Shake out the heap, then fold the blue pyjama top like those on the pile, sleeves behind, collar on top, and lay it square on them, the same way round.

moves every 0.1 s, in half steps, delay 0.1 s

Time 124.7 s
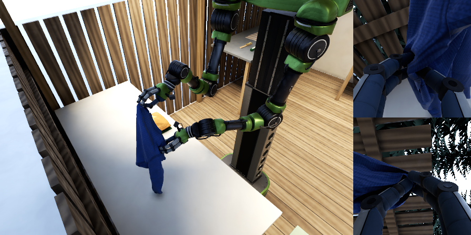C541 R454641439426499432500400502000t500494646i512502647m488505647e537682525 L473696418417516446457543579000t500507646i512494648m488495647e609688460

R502518498 L545462435466512483500
R502518498501500494500 L544456437466510483500
R502518498499500494500 L542450438466510483500
R502518498499500494500 L538446441466510483500
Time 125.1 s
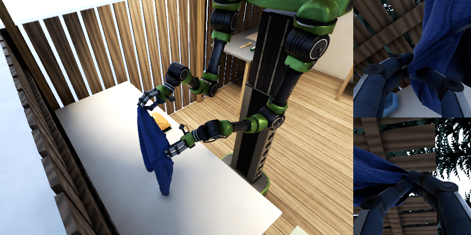C541 R454644438426501432497400501000t500494646i512502647m488505647e537683526 L479691409415515449465558574000t500507646i512494648m488495647e611688458

R500518498499500494500 L535444443465510481500
R500520498499500494500 L530444449465508481500
R500522498498500492500 L527442453465506481500
R500524498498498492500 L525440456466504483500
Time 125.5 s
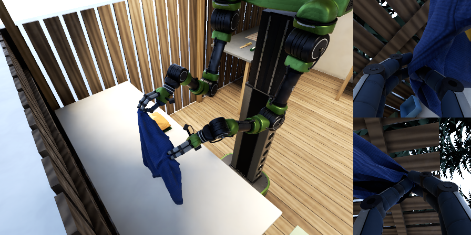C541 R454648437426503432494400502000t500494646i512502647m488505647e537683526 L485682399414514451477576561000t500507646i512494648m488495647e610688456

R499524496500498492500 L524438460466502483500
R499524496500498492500 L522436460466500483500
R499524496498500492500 L519432463464500483500
R497526497498500490500 L517430466465502481500
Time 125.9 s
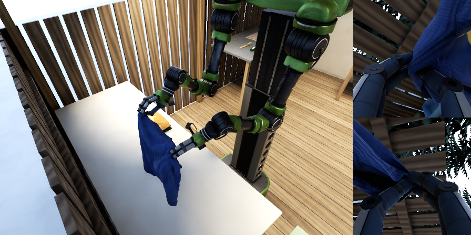C541 R454652436427507432489401502000t500494646i512502647m488505647e537683527 L488673393414512450485587546000t500507646i512494648m488495647e607687453

R497526497498500490500 L514430468466502483500
R497524497 L513434473470500484500
R499520496499498494500 L510444479475500487500
R500516498 L507456486479500490500
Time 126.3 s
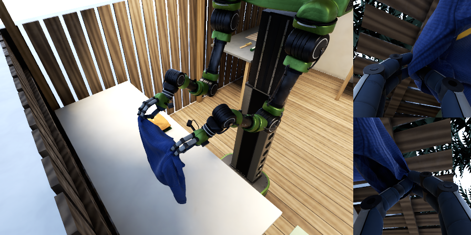C541 R453656435428509432485401503000t500494646i512502647m488505647e537683527 L490662387415511449494595530000t500507646i512494648m488495647e602685450

R500508500499500496500 L505470493
R500502502500500498500
L502492500
R502498502
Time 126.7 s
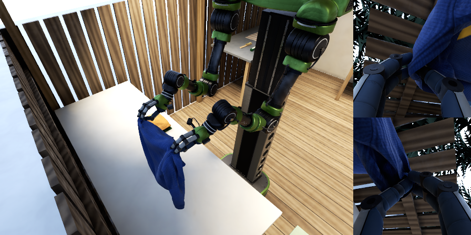C541 R453658435428511431483402503000t500494646i512503647m488505647e537683527 L491658386415511448498597523000t500507646i512494648m488495647e599684448

hold
hold
hold
hold
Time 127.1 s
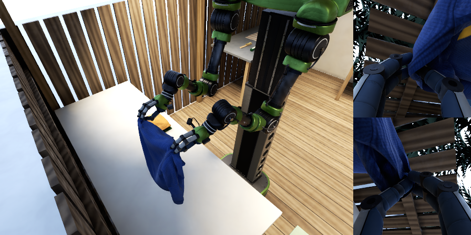C541 R453658435428511431483402503000t500494646i512503647m488505647e537683527 L490658386415510448498597523000t500507646i512494648m488495647e599684448

hold
hold
hold
hold
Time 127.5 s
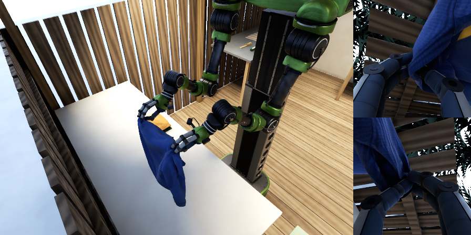C541 R453658435428511431483402503000t500494646i512503647m488505647e537683527 L490658386415510448498597523000t500507646i512494648m488495647e599684448

hold
hold
hold
hold
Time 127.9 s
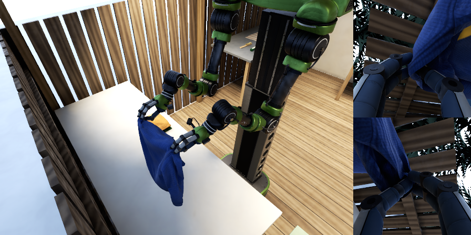C541 R453658435428511431483402503000t500494646i512503647m488505647e537683527 L490658386415510448498597523000t500507646i512494648m488495647e599684448

hold
hold
hold
hold
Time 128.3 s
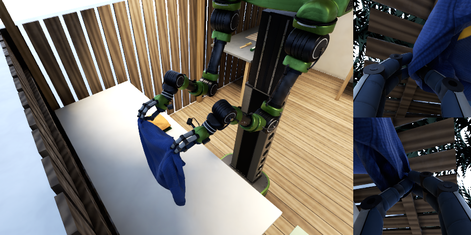C541 R453658435428511431483402503000t500494646i512503647m488505647e537683527 L490658386415510448498597523000t500507646i512494648m488495647e599684448

hold
hold
hold
hold
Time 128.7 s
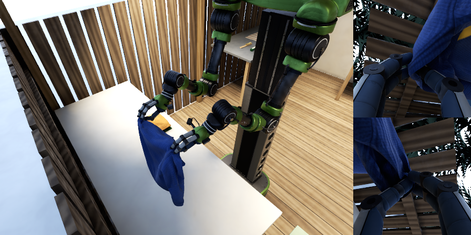C541 R453658435428511431483402503000t500494646i512503647m488505647e537683527 L490658386415510448498597523000t500507646i512494648m488495647e599684448

hold
hold
hold
hold
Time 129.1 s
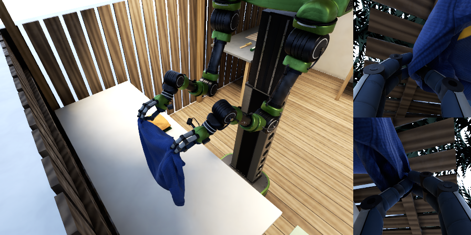C541 R453658435428511431483402503000t500494646i512503647m488505647e537683527 L490658386415510448498597523000t500507646i512494648m488495647e599684448

hold
hold
hold
hold
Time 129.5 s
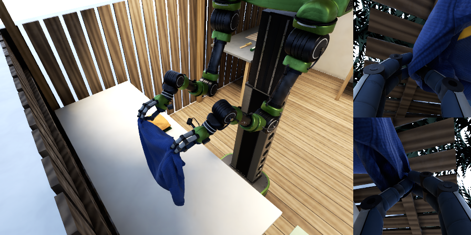C541 R453658435428511431483402503000t500494646i512503647m488505647e537683527 L490658386415510448498597523000t500507646i512494648m488495647e599684448

hold
hold
hold
hold
hold
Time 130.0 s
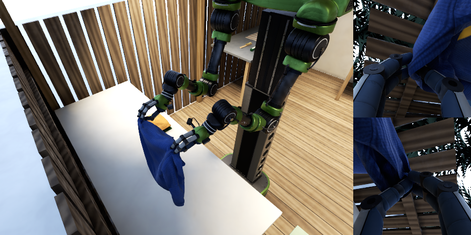C541 R453658435428511431483402503000t500494646i512503647m488505647e537683527 L490658386415510448498597523000t500507646i512494648m488495647e599684448

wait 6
R508504509502496500500 L510504506498506498500
R516510515502490500500 L517510511497510497500
R524518524504482499500 L529518518497518495500
R531524532506476501500 L536524525496526493500
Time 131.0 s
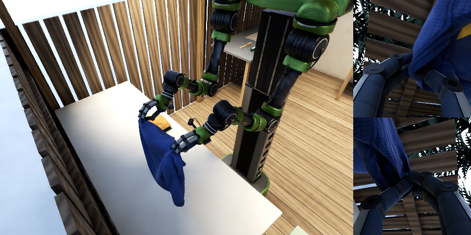C541 R454659436430511430482402502000t500494646i512502647m488505647e538683528 L492659386414511450499597523000t500507646i512494648m488495647e600684448

R539532539508470500500 L546530531494532491500
R544538544508464500500 L550536534494536489500
R549540545510462498500 L555540537494538489500
R549540545510462498500 L555540537494540489500
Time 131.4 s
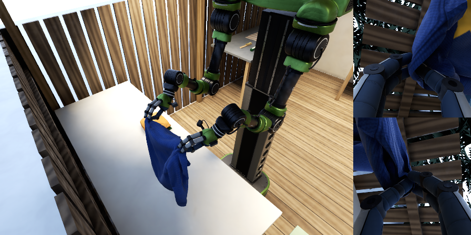C541 R460664441442515420482402495000t500494646i512502647m488505647e541686534 L498664391408514465508598519000t500507646i512494648m488495647e606686450

R546538543510464498500 L553538536494538489500
R543536538508466498500 L548534533494536491500
R535528531506472501500 L539528528494528493500
R523508522504478499500 L526508517497522495500
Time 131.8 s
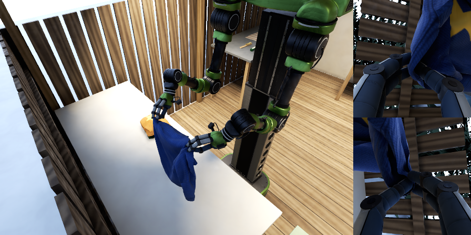C541 R467670447459519411483402487000t500494646i512502647m488505647e544687540 L506670397403519483516598514000t500507646i512494648m488495647e612687452

R486426493502486500500 L488428490497514497500
R461362472502492500500 L463362469
R490424492 L490424492
R539544530 L539544530
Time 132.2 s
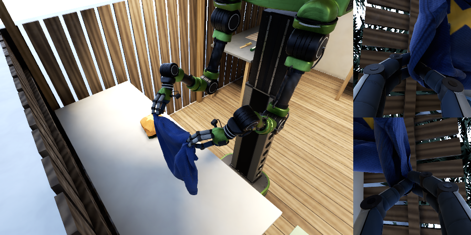C541 R466660446466520408484402484000t500494646i512502647m488506647e539686537 L504660396402520490519598511000t500507646i512494648m488495647e607686447

R537550529 L537550529
R490448494 L490448494
R473426481 L475424481
R500526502 L500526500
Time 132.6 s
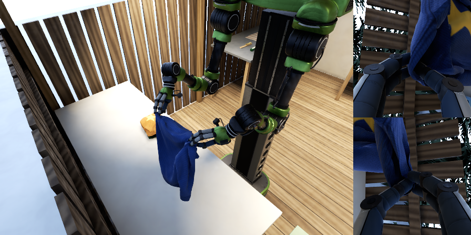C541 R469664449466521408484403484000t500494646i512502647m488505647e541687539 L508664398403520491519598511000t500507646i512494648m488495647e610687449

R529616522 L529618522
R535612527 L534612525
R525554519 L525554519
hold
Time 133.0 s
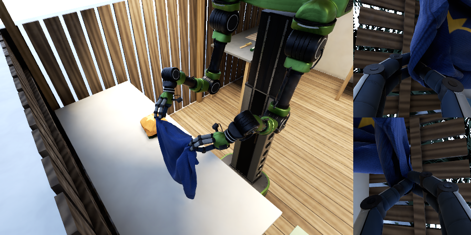C541 R469671449466521408484403483000t500494646i512502647m488505647e544688541 L508672399403521491520597511000t500507646i512494648m488495647e613688452

R500506500
hold
hold
hold
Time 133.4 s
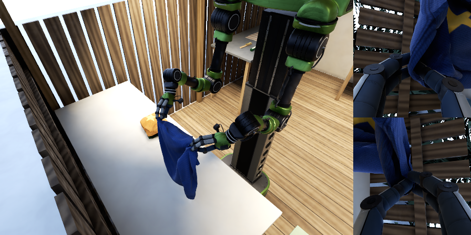C541 R470673449466521408484403484000t500494646i512502647m488506647e546688542 L509673399403520491519598511000t500507646i512494648m488495647e614688453

hold
hold
hold
R505498505 L505496503
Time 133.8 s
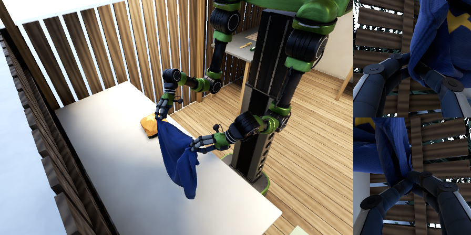C541 R470673449466521408484403483000t500494646i512502647m488506647e546688542 L509673399403520491519598511000t500507646i512494648m488495647e614688453

R503498505
L502498502
hold
L505498503
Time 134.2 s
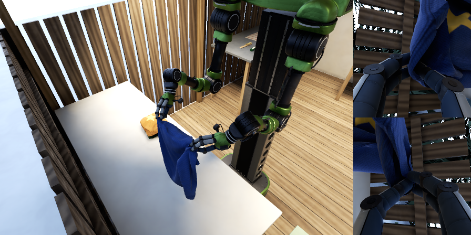C541 R470673450466521408484403483000t500494646i512502647m488506647e546688542 L509673399403520491519597511000t500507646i512494648m488495647e614688453

hold
hold
R502498502
hold
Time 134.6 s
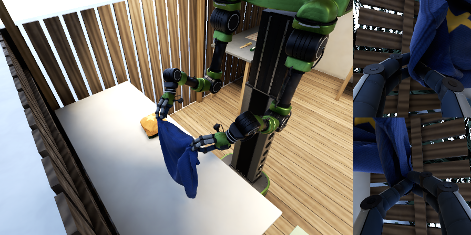C541 R470673450466521408484403483000t500494646i512502647m488506647e546688543 L509673399403520491519597511000t500507646i512494648m488495647e614688453

hold
hold
hold
hold
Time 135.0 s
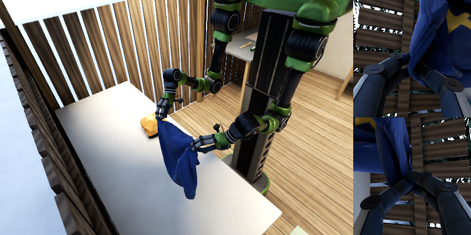C541 R470673450466521408484403483000t500494646i512502647m488506647e546688543 L509673399403520491519597511000t500507646i512494648m488495647e614688453

hold
hold
hold
hold
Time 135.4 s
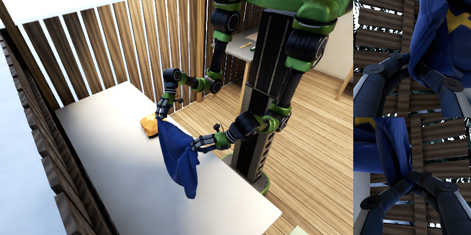C541 R470673450466521408484403483000t500494646i512502647m488506647e546688543 L509673399403520491519597511000t500507646i512494648m488495647e614688453

hold
hold
R490500494 L490500494500500498500
R478502482500502500500 L478502482
R458508468502502500500 L458508468500498498500
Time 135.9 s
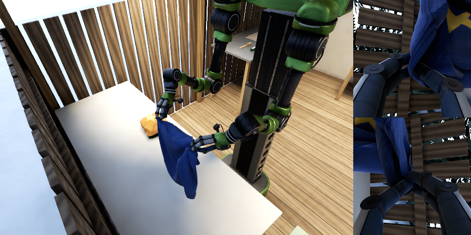C541 R470673449466521408484403483000t500494646i512502647m488506647e546688542 L508673399403521491520597511000t500507646i512494648m488495647e614688453

R444514457504504499500 L444514457501496496500
R434522449504504499500 L434520449
R431526445504506499500 L429526446501494496500
R434532449504506499500 L434532451501494496500
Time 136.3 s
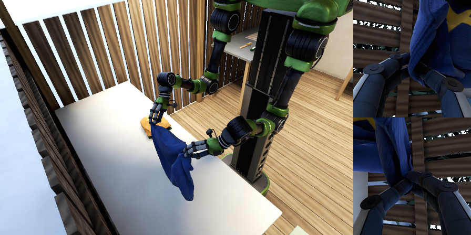C541 R461675443465523409483403482000t500494646i512502647m488506647e540686538 L500675392403523489521597512000t500507646i512494648m488495647e608686448

R441536455506506499500 L441536455499494494500
R452542465506506499500 L454540465499494494500
R464544473505506497500 L463544471499494494500
R475548481505506497500 L475548481501494494500
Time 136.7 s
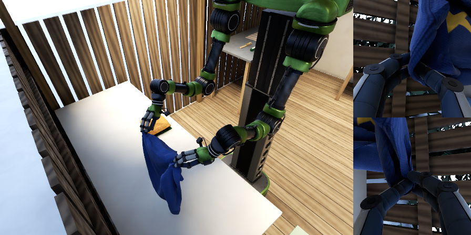C541 R451681435462526411482404480000t500494646i512502647m488506647e533683532 L490681385404525486524596512000t500507646i512494648m488495647e601683443

R485552489505506497500 L485552489501494494500
R495558497507504496500 L495558497502496491500
R505566503509504496500 L503566503502496491500
R510574508511504496500 L510574508502496489500
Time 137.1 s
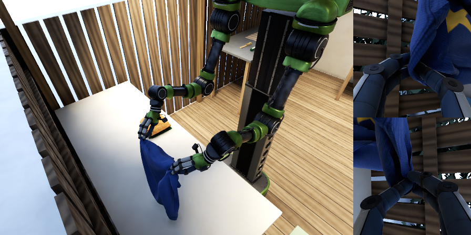C541 R449689433460529413480405478000t500494645i512502647m488506647e532682530 L487689383405528484526596513000t500507646i512494648m488495647e599682442

R515582511511504496500 L515582511501496487500
R517582513511504496500 L517582515501496487500
R517580515511504496500 L519580514501496487500
R520574516511504496500 L520572516503496487500
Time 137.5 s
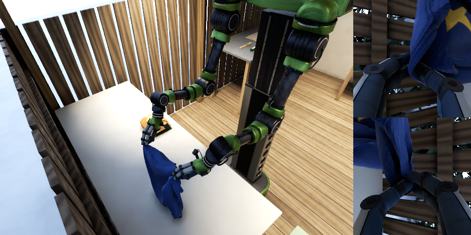C541 R451703434459535416477407472000t500494645i512502647m488506647e534683531 L489703384408535482533593515000t500507646i512494648m488495647e601683444

R522568518511504494500 L525568519503496487500
R529566520513504493500 L527566523503496487500
R532564526513504493500 L532564526503496487500
R537560529513504493500 L537560529503496487500
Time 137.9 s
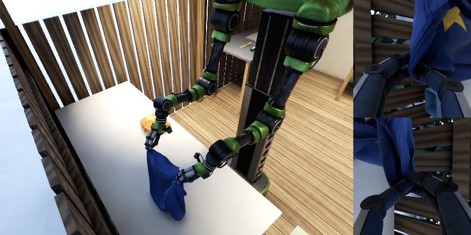C541 R454714437459542419473410467000t500494645i512502647m488506647e537684533 L492714387411541481538591518000t500507646i512494648m488495647e603685447

R540558532511504494500 L539558530503496487500
R544558533511504494500 L544556533503496487500
R546556535511504494500 L547558537503496487500
R551556538513504493500 L549556538503496487500
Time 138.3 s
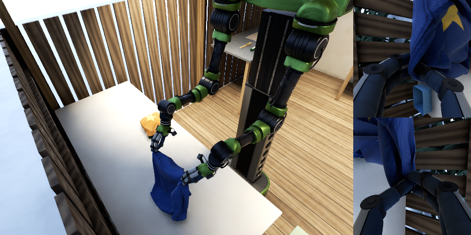C541 R460724442459548423469413462000t500494645i512502647m488506647e541686536 L498723391414548480544587520000t500507646i512494648m488495647e607686450

R552554540513504493500 L552556540503496487500
R554554542513504493500 L554554542503496487500
R554554544513504493500 L556552543503496485500
R556552543511504494500 L557552545503496485500
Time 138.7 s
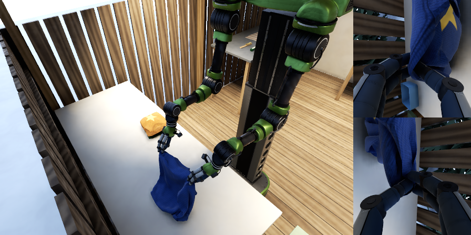C541 R468732448459555427465417457000t500494645i512502647m488506647e546688540 L506732397419554479550584523000t500507646i512494648m488495647e613688455

R557552545511504494500 L557550545503496487500
R559550545511504494500 L557550545503496487500
R559550545513504493500 L559550545503496487500
R557550545513504493500 L556548543503496487500
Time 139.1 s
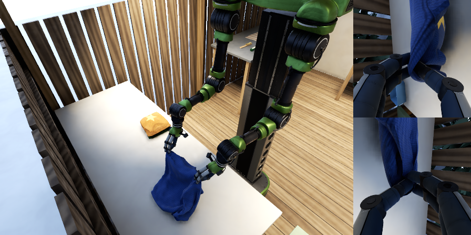C541 R476741454459560431461421453000t500494645i512503647m488506647e552689545 L515741404423560478555579525000t500507646i512494648m488495647e619689460

R556548543513504493500 L556548543503496487500
R554548542513506493500 L554548542503496487500
R554548542513506493500 L554548540505494485500
R552546542513506493500 L554548542505494485500
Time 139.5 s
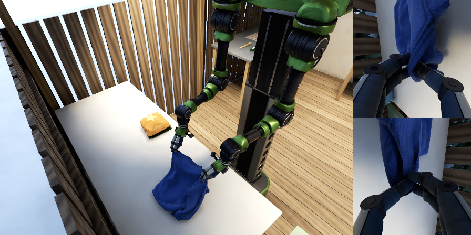C541 R484748460460566436458425449000t500494645i512503647m488506647e557690550 L522747410428565478559576528000t500507646i512494648m488495647e625690464

R554546542514506491500 L554546542505494485500
R554546542514506491500t500524486 L554546544505494485500
R554546542514508491500 L554544542505492485500
R554544544514508491500 L556544543504492483500
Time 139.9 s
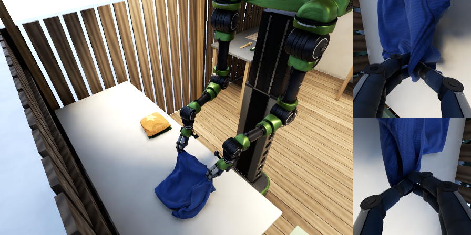C541 R493756467461573443452431445000t500494645i512503647m488506647e561690554 L532756417435572477565569532000t500507646i512494648m488495647e630690467

R556542543514508491500 L556542543504492483500
R557540545514508491500 L559540545504494483500
R557538545514506491500 L557538545505494485500
R559536545514508491500 L559536545507492484500
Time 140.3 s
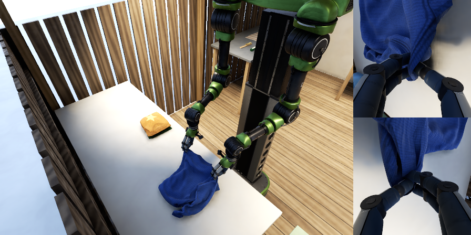C541 R501763474463578451447438442000t500494645i512503647m488506647e564690558 L540763423442578476569562536000t500506646i512494648m488495647e634689469

R559532545514508491500 L559534545507492484500
R556530543514508491500 L556530543507492484500
R552524540512508491500 L552526540505492485500
R544520533510506492500 L542518534503494487500
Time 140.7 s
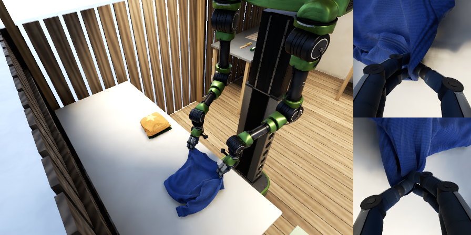C541 R509768480464583457442444441000t500494645i512503647m488506647e566689562 L548768429449583477572556541000t500506646i512494648m488495647e639689471

R535514527509506494500 L535514527504494489500
R522508518 L522508518
hold
hold
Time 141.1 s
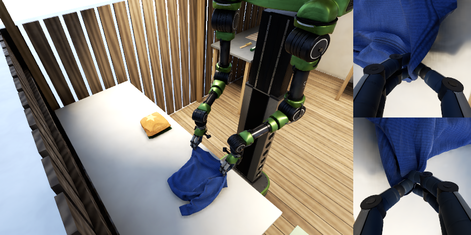C541 R515771485466586463438450440000t500494645i512503648m488506647e568689565 L554771434455586477574550545000t500506646i512494648m488495647e642688472

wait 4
L500500498
L498500498
hold
hold
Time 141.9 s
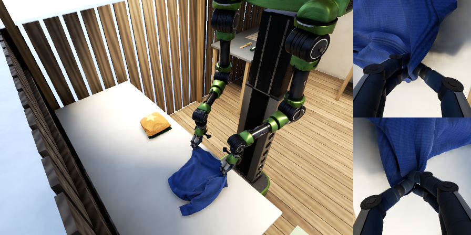C541 R516771485466587463438450440000t500494645i512503648m488506647e568689565 L554771434456587477574550545000t500506646i512494648m488495647e641688472

hold
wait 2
R497488497500496502500 L497488497498500502500
R492476493501492506500 L490476492499500506500
R483458487501484512500 L483460485498502511500
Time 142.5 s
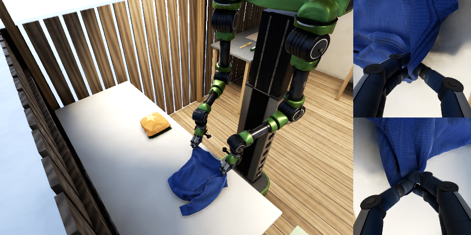C541 R515770485466586463438450439000t500494645i512503648m488506647e568689565 L554771434455586477574550545000t500506646i512494648m488495647e641688471

R476446483501478516500 L477446480497502515500
R471432478502474520500 L470432476496502517500
R466424475503470522500 L468422474494502520500
R463418471503468524500 L465418473494502522500
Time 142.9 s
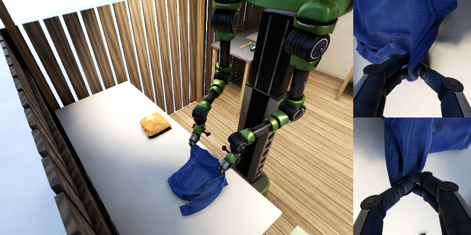C541 R512762482464584460450446433000t500494645i512503647m488506647e567689565 L550762431449583476570556543000t500506646i512494648m488495647e642688472

R463416471502468526500 L465418473492502522500
R463416471502468526500 L465418471492502522500
R464416473502468526500 L464418473492504522500
R464418473502468526500 L465418471494502522500
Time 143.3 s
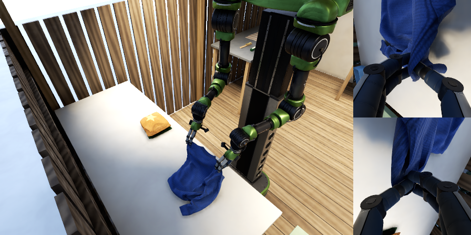C541 R506749477460579454470441425000t500494645i512502647m488506647e567689564 L544750426439575474564565540000t500506646i512494648m488495647e642688473

R464418473504466526500 L465418473494504522500
R464420473505466525500 L465420473494504522500
R464422473508468527500 L465422473494506522500
R464422473510468527500 L463422471494506520500
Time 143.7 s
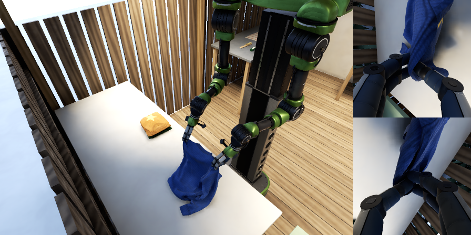C541 R500737472459575448492440420000t500494645i512502647m488506647e565689562 L538737422431567474557573537000t500506646i512494648m488495647e641688473

R463422471510468527500 L463422471496506519500
R463422471510468527500 L463422471496506517500
R463422471510468527500 L465424471496506517500
R464424473510468527500 L465426473496506517500
